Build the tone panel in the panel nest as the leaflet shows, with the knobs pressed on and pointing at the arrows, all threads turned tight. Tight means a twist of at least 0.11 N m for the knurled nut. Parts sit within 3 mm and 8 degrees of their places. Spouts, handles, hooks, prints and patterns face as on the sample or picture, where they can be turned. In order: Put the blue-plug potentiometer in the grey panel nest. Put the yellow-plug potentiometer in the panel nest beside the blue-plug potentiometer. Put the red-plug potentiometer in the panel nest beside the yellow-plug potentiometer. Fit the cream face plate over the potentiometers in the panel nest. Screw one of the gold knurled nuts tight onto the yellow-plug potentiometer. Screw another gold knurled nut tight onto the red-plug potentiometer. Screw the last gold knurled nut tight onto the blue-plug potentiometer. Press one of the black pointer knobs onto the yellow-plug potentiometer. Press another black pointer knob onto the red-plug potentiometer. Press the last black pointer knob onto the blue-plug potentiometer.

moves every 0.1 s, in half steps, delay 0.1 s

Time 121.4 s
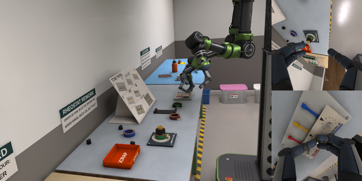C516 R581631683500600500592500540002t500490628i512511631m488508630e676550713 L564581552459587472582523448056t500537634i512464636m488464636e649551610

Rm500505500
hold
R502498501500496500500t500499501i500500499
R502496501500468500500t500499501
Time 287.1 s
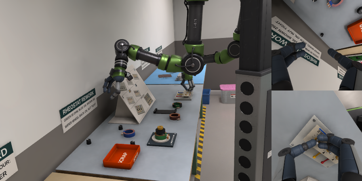C516 R585631695500600501552501415002t500490629i512509631m488510631e647550616 L459581542450587501538523410056t500537634i512464636m488464636e562551541

Rt500502500i500497499m500497499
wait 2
Ri500497498
Rt500502499
Rm500497498
R503502499498526499500
R503502499498558499500
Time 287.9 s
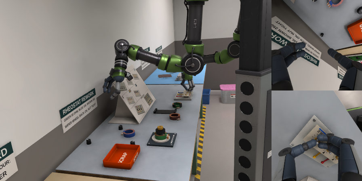C516 R585631695500600501552501415001t500491629i512509632m488510631e647550616 L459581542450587501538523410056t500537634i512464636m488464636e562551541

R503502499500588500500
R503502499500610500500
R503502499502626501500
R503502499502638501500
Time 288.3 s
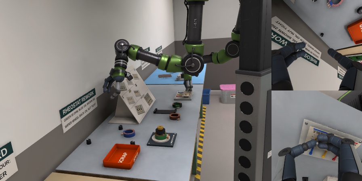C516 R585631695500600499504499400001t500491628i512509631m488509631e644550618 L459581542450587501538523410056t500537634i512464636m488464636e562551541

R504502500503644499500
R504500500501648498500
R504500500501648498500
R503500499501650498500
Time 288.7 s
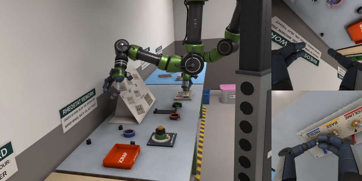C516 R585631695499600500428499430001t500491628i512509631m488510631e634547626 L459581542450587501538523410056t500537634i512464636m488464636e562551541

R504500497499650497500
R504500497498648499500
R504500497498648499500
R504500497498648499500
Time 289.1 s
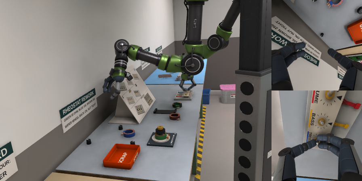C516 R585631695499600501400499509001t500491628i512509631m488510631e623540638 L459581542450587501538523410056t500537634i512464636m488464636e562551541

R504500497498648499500
R504500497497648501500
R504500497499648502500
R504500497499650502500
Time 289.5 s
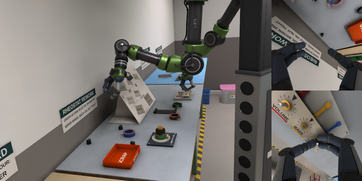C516 R585631694500600501443499582001t500491628i512509631m488510631e621535647 L459581542450587501538523410056t500537634i512464636m488464636e562551541

R503500499499650502500
R503502499499650502500
R501502498499648502500
R501502498499648502500
